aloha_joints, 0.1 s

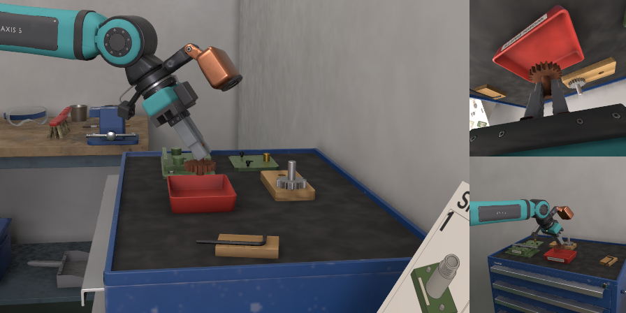R joints 26 -2 96 0 50 0, 697 -316 1051, 52 -25 -82, 44 90 0, 13. Camera 494 -1310 1277, 25 94 -23, 97 -25 1
[0.461, -0.027, 1.679, 0.002, 0.874, -0.003, 0.12]

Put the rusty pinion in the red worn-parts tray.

[0.463, -0.026, 1.685, 0.000, 0.867, -0.002, 0.00]
